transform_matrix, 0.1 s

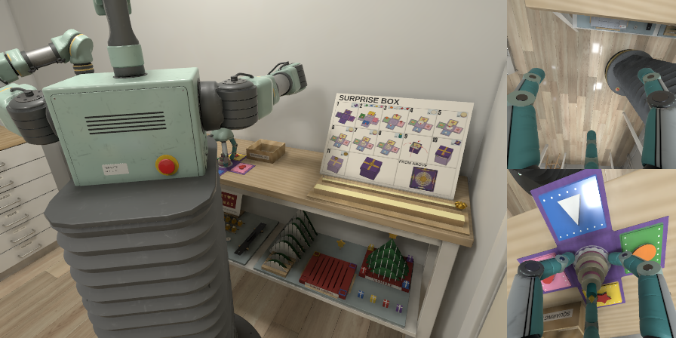R 463 -164 843, 0 0 -100, 99 14 0, 58, tips 0 -37 147, 32 18 147, -32 19 146. L 439 266 1056, 0 0 -100, 0 -100 0, 142, tips 0 82 147, 71 -41 147, -71 -41 147. Base. Camera -653 -199 1342, 89 -6 -44, -9 -99 -4
right matrix: -0.140 0.990 -0.004 0.463 0.990 0.140 0.001 -0.164 0.001 -0.003 -1.000 0.843; gripper: 0.058; thumb: 0.000 -0.037 0.147; index: 0.032 0.018 0.147; middle: -0.032 0.019 0.146
left matrix: 1.000 0.000 -0.002 0.439 0.000 -1.000 -0.001 0.266 -0.002 0.001 -1.000 1.056; gripper: 0.142; thumb: 0.000 0.082 0.147; index: 0.071 -0.041 0.147; middle: -0.071 -0.041 0.147
base: 0.000 0.000 0.000

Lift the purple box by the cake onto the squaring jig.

right matrix: -0.159 0.987 -0.004 0.463 0.987 0.159 0.000 -0.163 0.001 -0.004 -1.000 0.841; gripper: 0.050; thumb: 0.000 -0.032 0.147; index: 0.028 0.016 0.147; middle: -0.029 0.017 0.146
left matrix: 1.000 0.000 -0.002 0.439 0.000 -1.000 0.000 0.266 -0.002 0.000 -1.000 1.056
